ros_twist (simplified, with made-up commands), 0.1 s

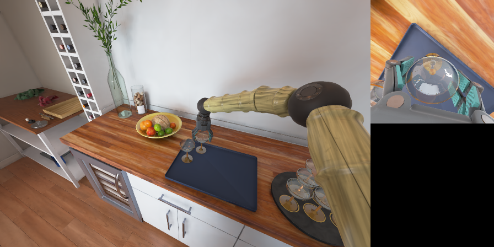R 815 235 106, 0 1 -100, 39 -92 -1, 89. Base. Camera 131 37 695, 75 35 -56, 42 -91 0

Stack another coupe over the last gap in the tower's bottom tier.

twist: {linear: {x: 0.002, y: 0.000, z: 0.033}, angular: {x: 0.00, y: 0.00, z: 0.00}}
gripper: {position: 0.085}
cmd_vel: {linear: {x: 0.000, y: 0.000}, angular: {z: 0.00}}
